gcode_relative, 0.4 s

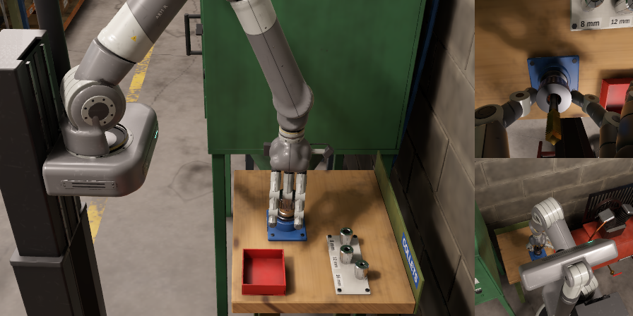R 486 106 106, 0 1 -100, -7 -100 -1, 48, tips 0 -37 175, 30 118 163, 0 34 177, -30 120 161. Camera 420 -1082 1028, -4 82 -56, 100 5 0

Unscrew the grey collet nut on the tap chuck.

G91 G1 X1.1 Y-0.4 Z0.2 A-0.2 B-0.5 C43.8 S32.2
M100 (thumb) 0.0 -0.3 1.3
M100 (index) 0.0 -8.0 6.3
M100 (middle) 0.0 1.2 1.2
M100 (ring) 0.0 -7.3 5.8
